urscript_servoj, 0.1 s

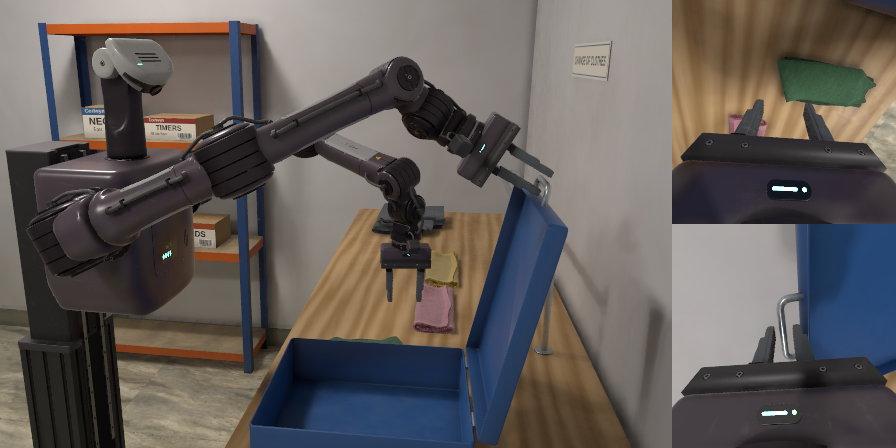R joints 115 4 -89 44 -62 -22 34, 789 -28 484, 87 1 -49, -49 0 -87, 24. L joints 115 40 -126 83 -73 21 50, 557 288 144, 0 0 -100, -99 -17 0, 55. Torso joints 685. Base. Camera 650 -1049 674, -18 95 -26, 98 19 0
servoj([2.0131, 0.0687, -1.5467, 0.7712, -1.0774, -0.3890, 0.5909]) # right
rq_move(200) # right
servoj([2.0095, 0.6935, -2.2031, 1.4488, -1.2693, 0.3637, 0.8764]) # left
rq_move(127) # left
set_torso([0.685])
set_base([0.000, 0.000, 0.0000])

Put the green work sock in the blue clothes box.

servoj([2.0232, 0.0899, -1.5350, 0.8170, -1.1026, -0.4017, 0.6144]) # right
servoj([2.0055, 0.6943, -2.2012, 1.4490, -1.2681, 0.3617, 0.8856]) # left
set_base([0.000, 0.000, -0.0004])
